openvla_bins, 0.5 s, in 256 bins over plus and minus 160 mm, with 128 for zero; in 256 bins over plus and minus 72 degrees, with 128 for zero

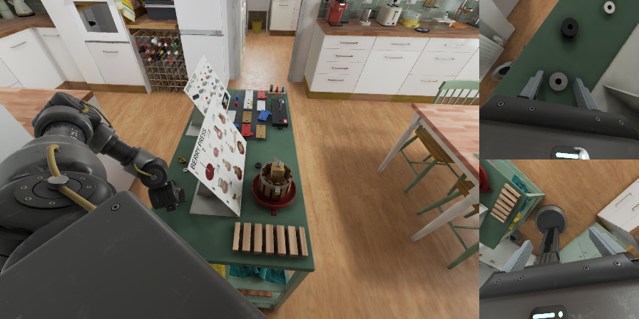R 338 166 173, 0 69 73, 78 45 -43, 110. L -264 168 829, -15 29 95, 95 -23 22, 59. Base. Head 38 46. Camera 735, 0 -69 -72

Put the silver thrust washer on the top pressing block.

128 128 128 128 128 128 255 128 128 128 128 128 128 52 128 128 128 128 128
